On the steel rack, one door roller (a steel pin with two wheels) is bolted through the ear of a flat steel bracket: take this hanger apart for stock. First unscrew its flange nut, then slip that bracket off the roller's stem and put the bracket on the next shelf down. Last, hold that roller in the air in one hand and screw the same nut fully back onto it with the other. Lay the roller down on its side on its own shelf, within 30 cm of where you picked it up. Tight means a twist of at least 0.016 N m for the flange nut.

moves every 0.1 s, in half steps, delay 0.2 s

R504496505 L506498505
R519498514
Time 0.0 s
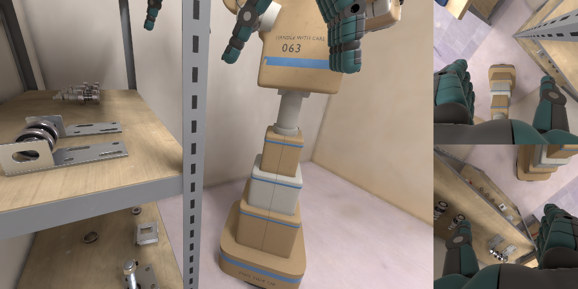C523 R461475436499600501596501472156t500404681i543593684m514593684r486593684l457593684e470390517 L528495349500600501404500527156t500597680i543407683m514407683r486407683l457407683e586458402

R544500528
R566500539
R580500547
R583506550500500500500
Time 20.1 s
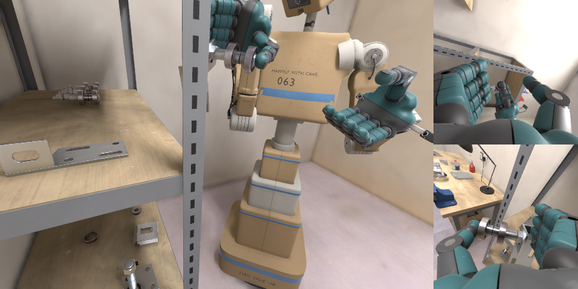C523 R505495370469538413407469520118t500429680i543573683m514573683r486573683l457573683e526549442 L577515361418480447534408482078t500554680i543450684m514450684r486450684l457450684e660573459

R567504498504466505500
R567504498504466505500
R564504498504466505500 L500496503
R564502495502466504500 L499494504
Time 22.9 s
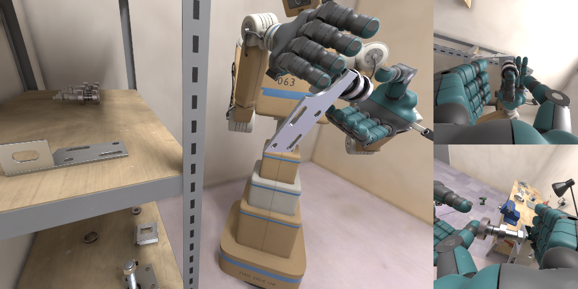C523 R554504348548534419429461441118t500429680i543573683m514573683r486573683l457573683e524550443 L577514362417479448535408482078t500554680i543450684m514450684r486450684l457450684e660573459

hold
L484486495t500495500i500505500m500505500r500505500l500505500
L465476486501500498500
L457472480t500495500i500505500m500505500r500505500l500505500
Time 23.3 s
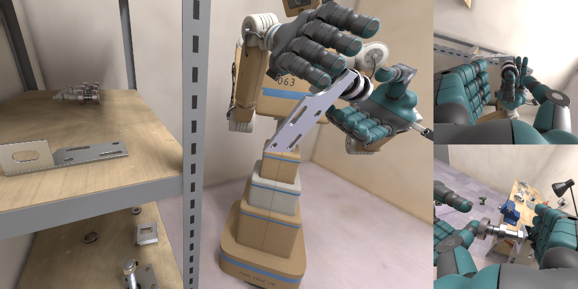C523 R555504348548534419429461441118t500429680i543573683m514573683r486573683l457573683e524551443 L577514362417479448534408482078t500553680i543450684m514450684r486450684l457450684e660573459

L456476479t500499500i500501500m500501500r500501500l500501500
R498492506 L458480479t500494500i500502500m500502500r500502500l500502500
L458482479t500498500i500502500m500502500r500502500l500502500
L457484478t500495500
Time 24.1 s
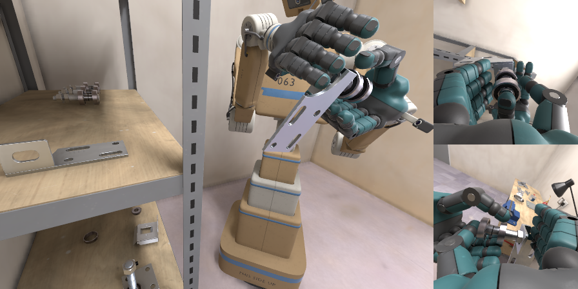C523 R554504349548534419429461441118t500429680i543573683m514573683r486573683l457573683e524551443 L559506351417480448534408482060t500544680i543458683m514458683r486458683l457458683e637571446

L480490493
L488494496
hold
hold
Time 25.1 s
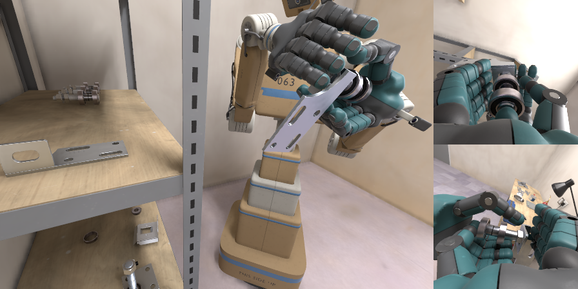C523 R554504349548534419429461441118t500429680i543573683m514573683r486573683l457573683e524551443 L554505348417480448534408481063t500546680i543457684m514457684r486457684l457457684e631569443

hold
Lt500497500i500503500m500503500r500503500l500503500
Lt500495500i500505500m500505500r500505500l500505500
Li500505500m500505500r500505500l500505500
Lt500495500i500505500m500505500r500505500l500505500
Lt500495500i500505500m500505500r500505500l500505500
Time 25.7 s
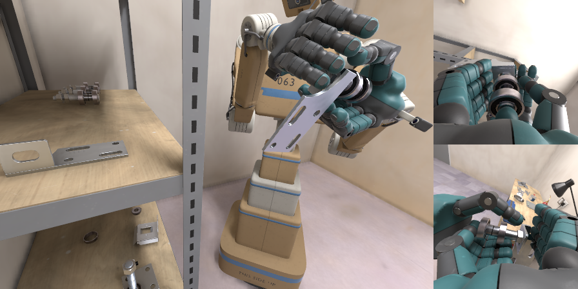C523 R554504349548534419429461441118t500429680i543573683m514573683r486573683l457573683e524551443 L554505348417480448534408481058t500544680i543460684m514460684r486460684l457460684e632569443

Lt500495500i500505500m500505500r500505500l500505500
Lt500495500i500505500m500505500r500505500l500505500
Lt500495500i500505500m500505500r500505500l500505500
Lt500495500i500505500m500505500r500505500l500505500
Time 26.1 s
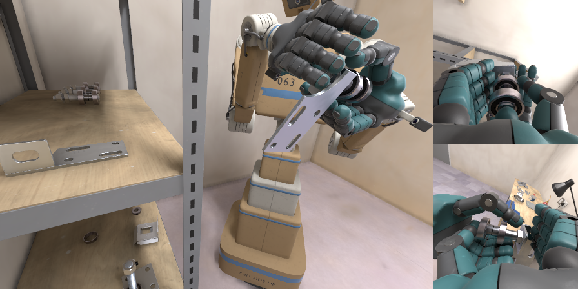C523 R554504349548534419429461441118t500429680i543573683m514573683r486573683l457573683e524551443 L554505348417480448534408481048t500539680i543466684m514466684r486466684l457466684e632569443

Lt500495500i500505500m500505500r500505500l500505500
Lt500495500i500505500m500505500r500505500l500505500
Lt500495500i500505500m500505500r500505500l500505500
Lt500499500i500505500m500505500r500505500l500505500
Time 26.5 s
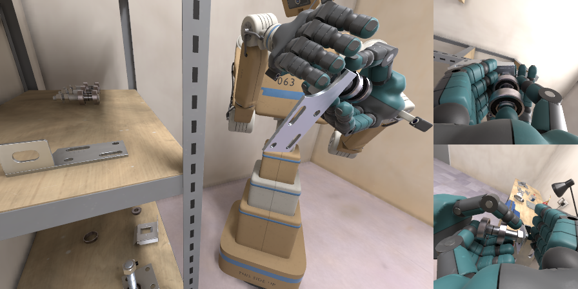C523 R554504349548534419429461441118t500429680i543573683m514573683r486573683l457573683e524551443 L554505348417480448534408481037t500534680i543471684m514471684r486471684l457471684e632569443

Lt500501500i500505500m500505500r500505500l500505500
Lt500501500i500505500m500505500r500505500l500505500
Li500505500m500499500r500505500l500505500
Li500505500m500499500r500505500l500505500
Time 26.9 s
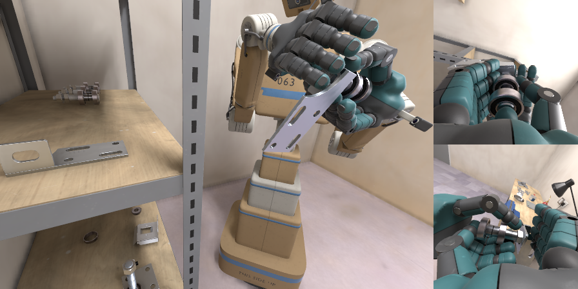C523 R554504349548534419429461441118t500429680i543573683m514573683r486573683l457573683e524551443 L554505348417480448533408481030t500534681i543478684m514478684r486478684l457478684e632569443

Li500506500r500506500l500506500
hold
Li500506500r500501500l500506500
Li500506500l500506500
Li500507499l500507499
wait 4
Li500502499m500502499r500502499l500502499
Lt500491497i500505498m500505498r500505498l500505498
Lt500483495i500508497m500508497r500508497l500508497
Lt500477492i500510496m500510496r500510496l500510496
hold
Lt500482494i500509497m500509497r500509497l500509497
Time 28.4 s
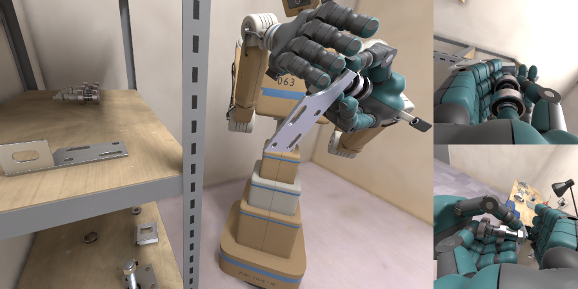C523 R555504349548534419429461441118t500429680i543572683m514572683r486572683l457573683e524551443 L554505347417480448534408481024t500532680i543482683m514482683r486482683l457482683e631569443

Rt500526501r500491501l500492501 Lm500509497
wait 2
R499496502498500499500t500513502i500496501m500496501r500496501l500496501
Rt500499500i500499500m500499500r500499500l500499500
Ri500501500m500501500r500501500l500501500
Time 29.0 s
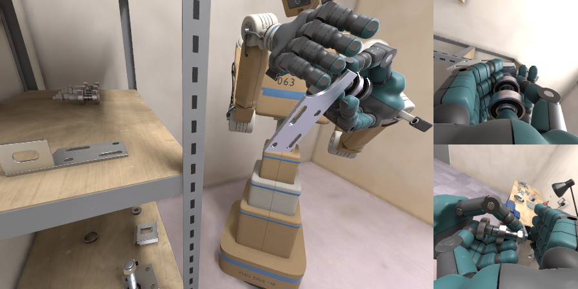C523 R555504349549534419429461441118t500428680i543572684m514572684r486572684l457572683e525551443 L554505347417480448533408481020t500529679i543484683m514484683r486484683l457484683e631569442

Rt500499500i500502500m500502500r500502500l500502500
Rt500500501i500503500m500503500r500503500l500503500
Rt500500501i500503500m500503500r500503500l500504500
Rt500493501i500508500m500508500r500508500l500508500
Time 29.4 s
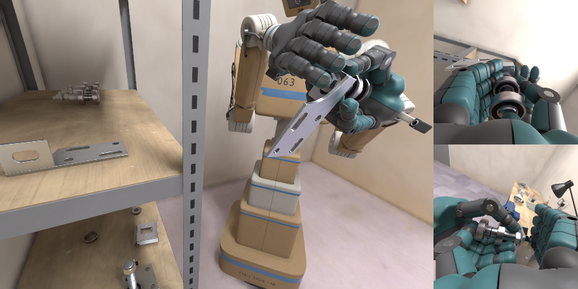C523 R555503349549533419429461441124t500423679i543573684m514573684r486573684l457573684e524551444 L554506347417482448532407480020t500529679i543484683m514484683r486484683l457484683e632569443

R499500502502500501500t500493501i500505500m500505500r500505500l500506500
Rt500493501i500503500m500503500r500503500l500503500
Rt500498501
Rt500501500
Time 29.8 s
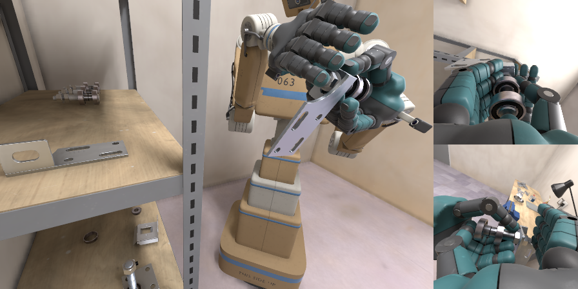C523 R554503348549533419429461441137t500417680i543580684m514580684r486580684l457580684e524551443 L554506348417481448533408481020t500529679i543484683m514484683r486484683l457484683e632569443

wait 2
R484488528t500494500i500507500m500507500r500507500l500507500
R465478554498500503500t500488500i500510500m500510500r500510500l500510500
R452478564490494510500t500490501i500506501m500506501r500506501l500506501 L496494505497500500500
R448488563483486520500i500505501m500505501r500505501l500505501 L495500506497502498500
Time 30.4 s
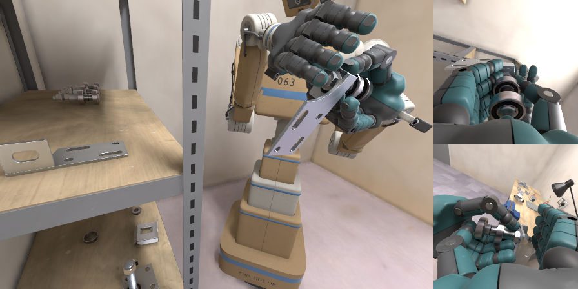C523 R553503350548534419429461441138t500417680i543581684m514581684r486581684l457581684e522551444 L554506347417481448533408481020t500529679i543484683m514484683r486484683l457484683e632569443

R452500551478482526500t500496501i500505500m500505500r500505500l500505500 L496518509494506491500
R461508538476480529500t500497499i500505499m500505499r500505499l500505499 L498536513492510487500
R473514530477480528500 L501548516490514483500
R481518526478482526500 L506552519489516482500
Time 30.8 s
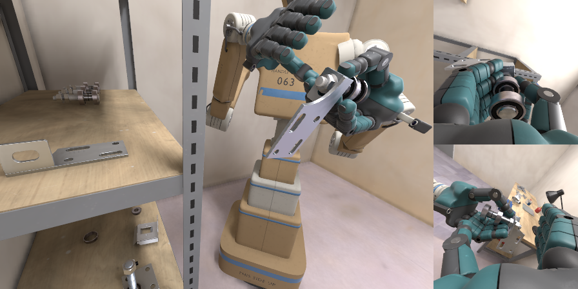C523 R542500362551531419440446441156t500406681i543590684m514590684r486590684l457590684e500551452 L553508348415483450529406482020t500529679i543484683m514484683r486484683l457484683e633570443

R488518526479482522500t500499500 L508550523486518482500
R492520527481484518500t500499500 L511552526486518482500
R496522525484484518500 L512548527486520485500
R502526524486484515500 L516548529485520486500
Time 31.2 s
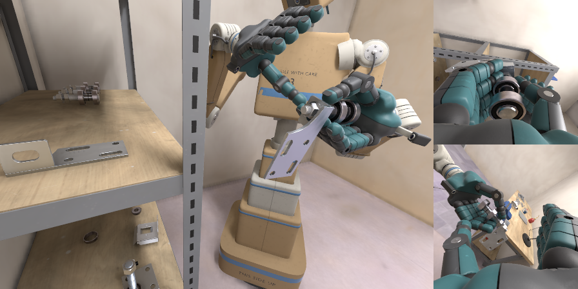C523 R538504368557528422461426445156t500404680i543593683m514593683r486593683l457593683e487552463 L554521352408492461514402487020t500529679i543484683m514484683r486484683l457484683e641570443

R509530522489484512500 L522546531484520488500
R516530522488486509500 L526542532484522491500
R522532524490486507500 L530538533483522492500
R528534523492484504500 L532536534482522494500
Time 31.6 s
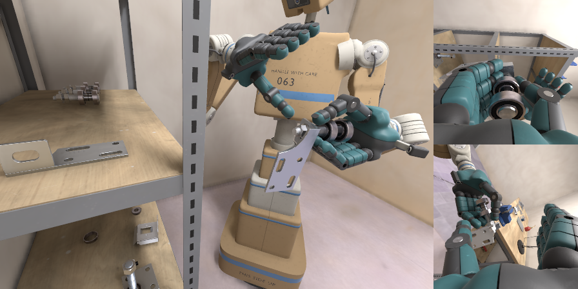C523 R538511373563526427476417450156t500403680i543593683m514593683r486593683l457593683e484555472 L557533359403499476502400497020t500529679i543484683m514484683r486484683l457484683e650571443

R535536524494484501500 L535532536482522497500
R541536526494484501500 L540526537481522498500
R547534528494482501500 L545522536480522500500
R548532529493480500500 L548518536480520503500
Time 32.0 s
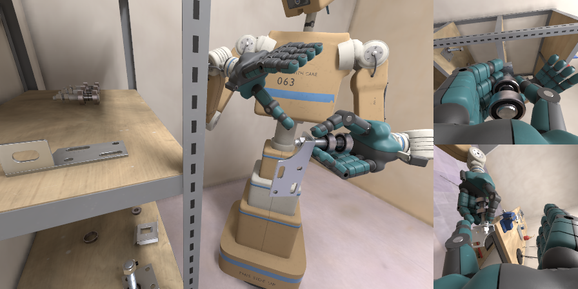C523 R544519378570523433484413453156t500403680i543593683m514593683r486593683l457593683e491562478 L564542366400501492498400509020t500529679i543484683m514483683r486484683l457484683e659570443

R552530531491476498500 L552512534481520506500
R553526532487474500500 L552508534481518508500
R553522532483472502500 L552502531482516511500
R549518534478468503500 L551500528480516513500
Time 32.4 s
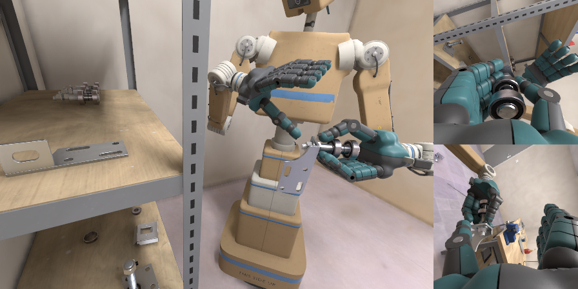C523 R555526384580519443491410457156t500403680i543593683m514593683r486593683l457593683e506569482 L574548373400500507502403524020t500529679i543484683m514483683r486484683l457484683e669567444

R539512532474468505500 L543494522483512512500
R526508525471470506500 L531494518488508509500
R519508514469472504500 L519492514492506507500
R518508503469472504500 L510492510496504505500
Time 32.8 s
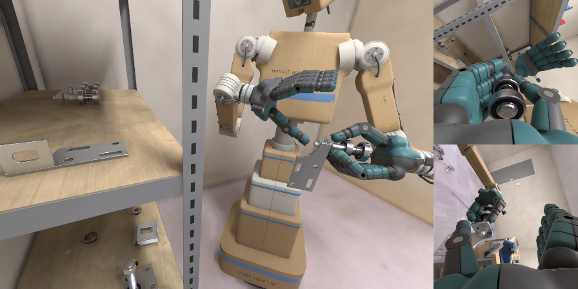C523 R566531391591512459501404472156t500403680i543593683m514593683r486593683l457593683e517571482 L586549379402494517512408537019t500529679i543484683m514483683r486484683l457484683e678565445

R524512485475478504500
R528514473483486502500
R520508480
L498490503499500502500t500484495r500510497
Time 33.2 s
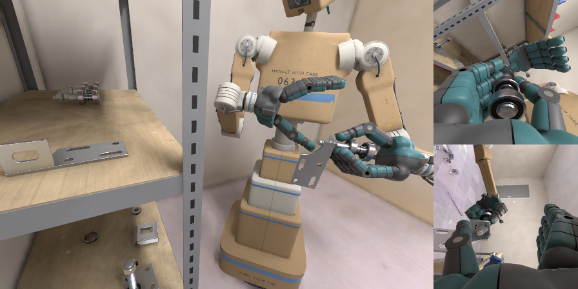C523 R571533392597507476506400495156t500403680i543593683m514593683r486593683l457593683e520570476 L589549381402492520516409539019t500529679i543484683m514483683r486484683l457484683e680564445

hold
hold
hold
L500494503
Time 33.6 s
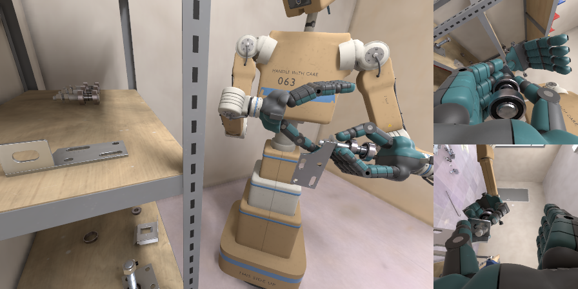C523 R574535389597507478507400498156t500403680i543593683m514593683r486593683l457593683e523569473 L589549381402492520516410539019t500529679i543484683m514484683r486484683l457484683e680564445

R499496502498500499500 L500494503
hold
R496496502
hold
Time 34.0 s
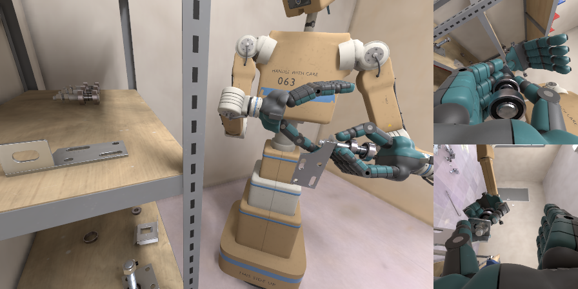C523 R573535389597507478507400498156t500403680i543593683m514593683r486593683l457593683e523569473 L589549381402492520516409539019t500529679i543484683m514484683r486484683l457484683e680564445

hold
hold
R508480523500498500500
R516460539498496499500
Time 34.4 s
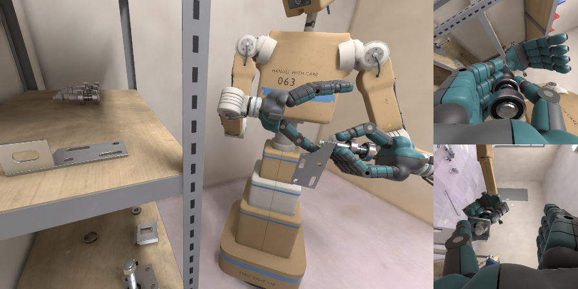C523 R573534388597507478506400498156t500403680i543593683m514593683r486593683l457593683e522569473 L589549381402492520516409539019t500529679i543484683m514484683r486484683l457484683e680564445

R514430528
R506412502
R496426462
R488458436
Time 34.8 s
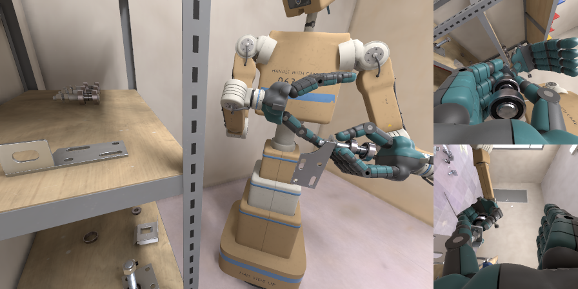C523 R576527393598506479506400499156t500403680i543593683m514593683r486593683l457593683e524569472 L589549381402491520516410539019t500529679i543484683m514484683r486484683l457484683e680564445

R489496452
R494520485
R498522519
R502514534
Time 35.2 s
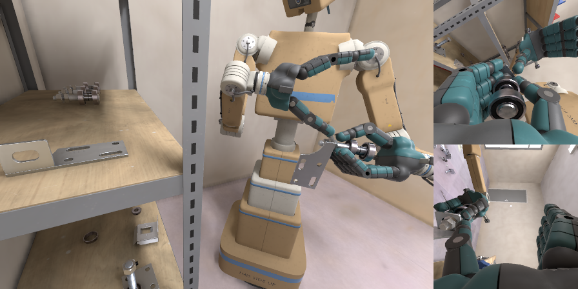C523 R574517382598507480507400499156t500403680i543593683m514593683r486593683l457593683e517562460 L588549380402492520516409539019t500529679i543484683m514484683r486484683l457484683e680564445

R502520534 Lm500510496
R501530526t500497498
R498538513t500494497 Lt500483494m500508497r500508497
R496542499t500490495
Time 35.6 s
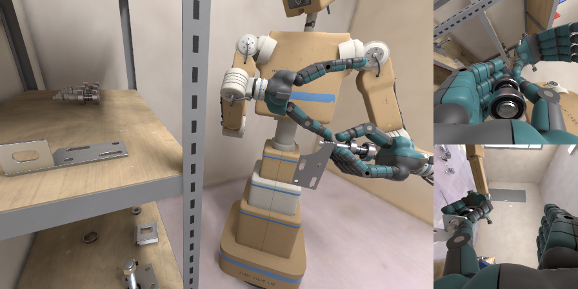C523 R575521387598506479506400500156t500408683i543593683m514593683r486593683l457593683e520566466 L589550381402492520515409540019t500529679i543483683m514483683r486483683l457484683e680564445

R492538484t500488494
R491532476t500487494
R494532485t500489495
R498526506
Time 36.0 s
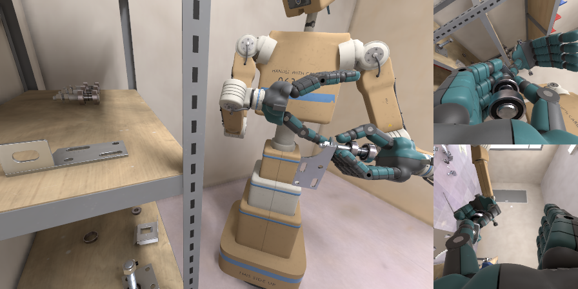C523 R574529388598506480505400498156t500408682i543593683m514593683r486593683l457593683e522568470 L589549379402492519515409540020t500528678i543482683m514482683r486482683l457482683e680564445

R505498536t500500501
R510460553t500505502
R510424537t500506503
R505410504
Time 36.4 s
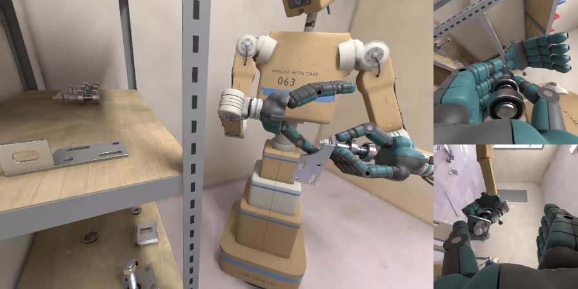C523 R574534389598506480506400499156t500397677i543593683m514593683r486593683l457593683e523569473 L589549381402492520516409539019t500527678i543482683m514482683r486482683l457483683e680564445

R494428461
R486460435
R489494452
R494518488
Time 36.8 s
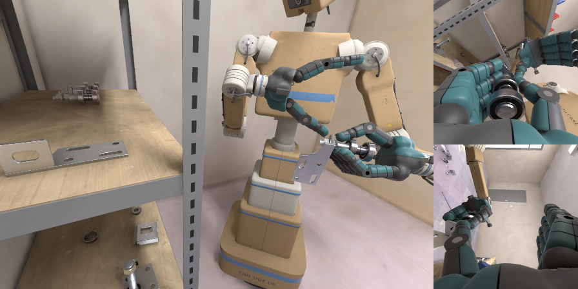C523 R575518389598507479507400499156t500402680i543593683m514593683r486593683l457593683e520565465 L589549381402491520516410540019t500527678i543482683m514482683r486482683l457483683e680564445

R498522519
R502514534
R503520532
R500530523
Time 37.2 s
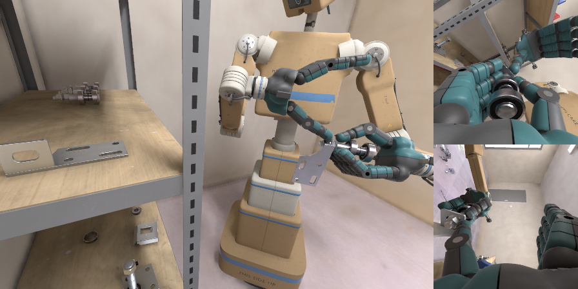C523 R574520384598506480506400499156t500405681i543593683m514593683r486593683l457593683e518564463 L589549381402492520516409539019t500527678i543482683m514482683r486482683l457482683e680564445

R497538510t500495497
R496542499t500492496
R494534485t500491496
R490530477t500490495
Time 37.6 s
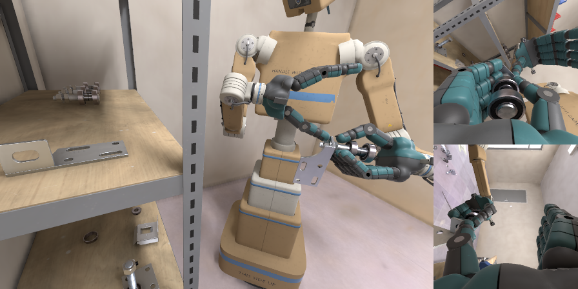C523 R574525389598506479506400499156t500409683i543593683m514593683r486593683l457593683e521567469 L589550380402492520515409540019t500527678i543482683m514482683r486482683l457482683e680564445

R491528486t500492496
R496528502t500496498
R500520510t500500501
Rt500503502
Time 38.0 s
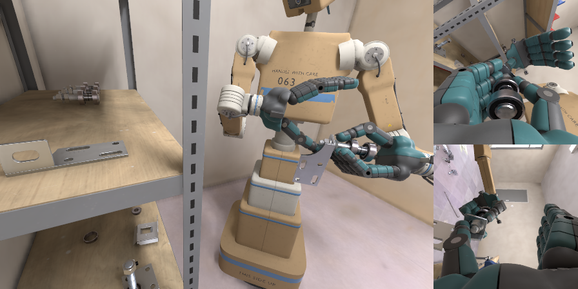C523 R573533386598506480506400498156t500401679i543593683m514593683r486593683l457593683e521568470 L589549380402492520516410540018t500527678i543483683m514482683r486483683l457483683e680564445

Rt500504502
Rt500504502
R500494507
R508476533502502501500
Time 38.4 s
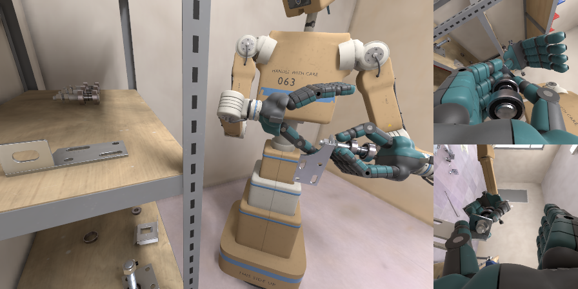C523 R573536387598506479506400499156t500401679i543593683m514593683r486593683l457593683e522568472 L589549381402491520516410540018t500527678i543483683m514482683r486483683l457483683e680564445

R515454556
R513426542
R505410506499500502500
R494426461
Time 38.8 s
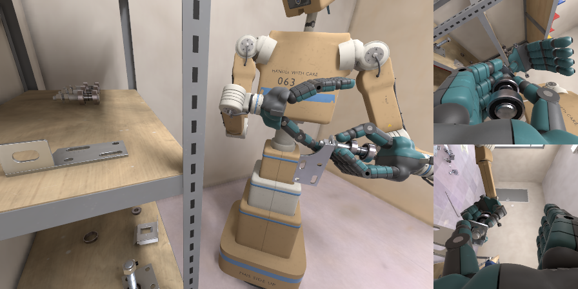C523 R575531393597507478507400498156t500403680i543593683m514593683r486593683l457593683e525570475 L589549380402491520516410539018t500527678i543483683m514482683r486483683l457483683e680564445

R486460435
R487496450
R494518485
R500522517
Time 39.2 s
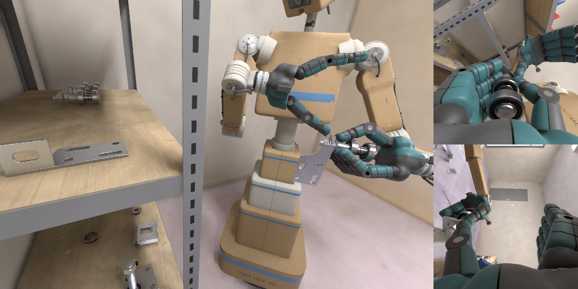C523 R575517386597508478508400498156t500403680i543593683m514593683r486593683l457593683e518564463 L589549380402492520516410539018t500527678i543483683m514482683r486483683l457483683e679564445

R504516535
R502520534
R499530524t500497498
R497538510t500495497
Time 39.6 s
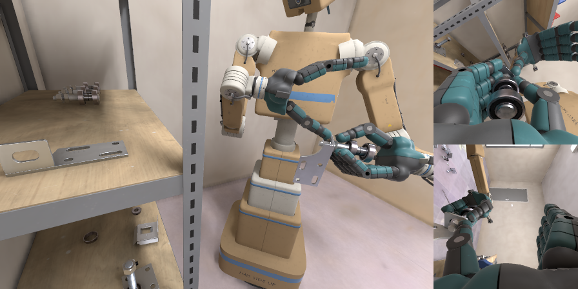C523 R574521387597507478507400499156t500406682i543593683m514593683r486593683l457593683e520565465 L589549381402492520516410540018t500527678i543482683m514482683r486482683l457483683e680564445

R494538498t500494497
R491532486t500494497
R490528480
R493528490t500496498
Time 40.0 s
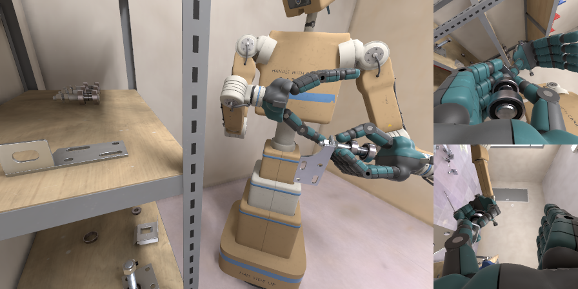C523 R574528390597507478507400498156t500406681i543593683m514593683r486593683l457593683e522568471 L589549380402492520516410540018t500527678i543482683m514482683r486482683l457483683e680564445

R498526509t500498499
R505498536t500501501
R510460553t500502501
R511426536500500500500
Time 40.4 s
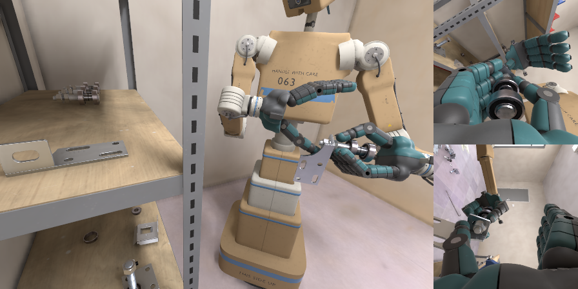C523 R573535388597507478507400498156t500401679i543593683m514593683r486593683l457593683e522569472 L589549380402492520516410540018t500526678i543483683m514482683r486482683l457483683e680564445

R505410504t500502501
R496428462
R488460436
R489494452
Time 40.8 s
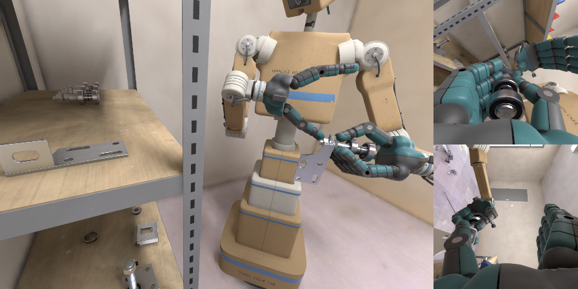C523 R576521393597508478507400498156t500403680i543593683m514593683r486593683l457593683e522568470 L589549381402491520516410540018t500526678i543483683m514482683r486483683l457483683e680564445

R492518487
R498522519
R502516534
R503520532
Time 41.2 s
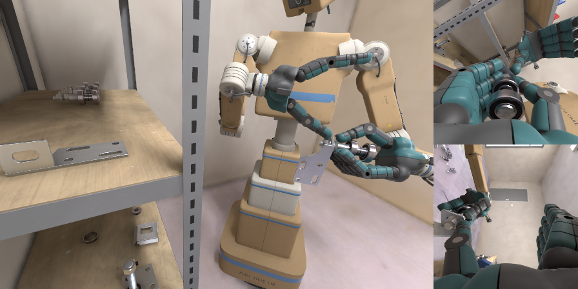C523 R574519384597507479507400498156t500403680i543593683m514593683r486593683l457593683e517563462 L588549380402492520516409539018t500526678i543482683m514482683r486482683l457483683e680564445

R500530523
R497538510t500495498
R494538501
R492532487t500495497
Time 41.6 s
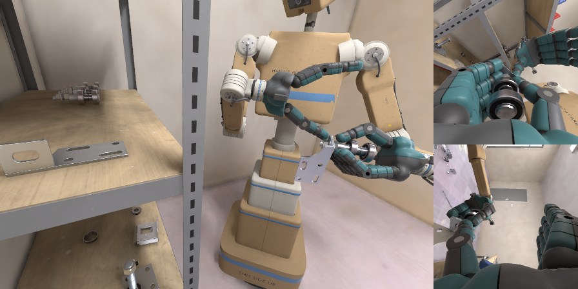C523 R574524390597507478507400498156t500407682i543593683m514593683r486593683l457593683e521567469 L589549380402492520516410540018t500526678i543482683m514482683r486482683l457483683e680564445

R490526480t500496498
R493528490
R498528509
R505498536t500501500
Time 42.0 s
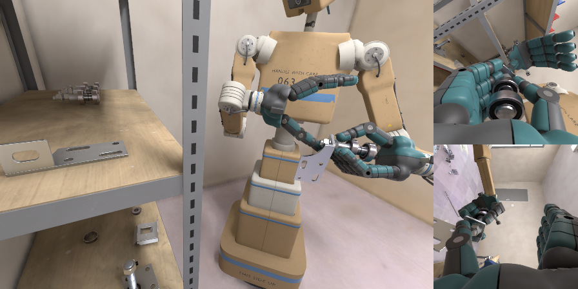C523 R573531387597507478507400497156t500402679i543593683m514593683r486593683l457593683e521568471 L589549380402491520516410540018t500526678i543483683m514482683r486483683l457483683e680564445

R510460553t500503501
R511426536
R505410504
R494426461
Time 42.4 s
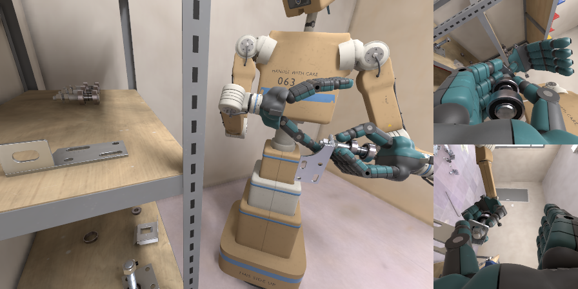C523 R574531393597507478507400498156t500402679i543593683m514593683r486593683l457593683e524570475 L589549381402491520516410540018t500526678i543483683m514482683r486482683l457483683e680564445

R488460436
R488496453
R492518484
R498516503
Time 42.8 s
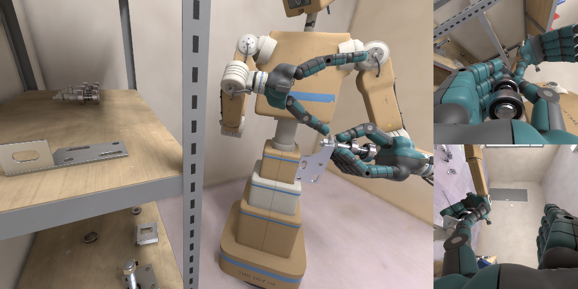C523 R574517386597508478508400498156t500404680i543593683m514593683r486593683l457593683e517564463 L589549380402491520516410539018t500526678i543483683m514482683r486482683l457483683e679564445

hold
hold
R497500500
Rt500497499
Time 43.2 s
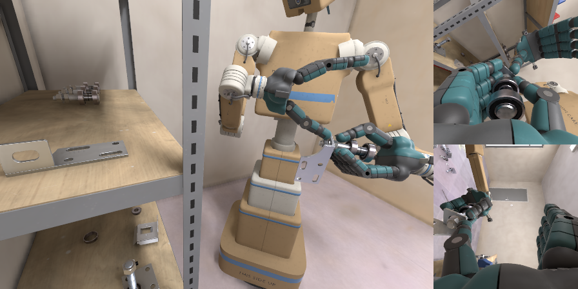C523 R573520384597507478507400498156t500405681i543593683m514593683r486593683l457593683e517564463 L589549381402492520516410540018t500526678i543482683m514482683r486482683l457483683e680564445

hold
hold
R501504518t500496498
R503510532
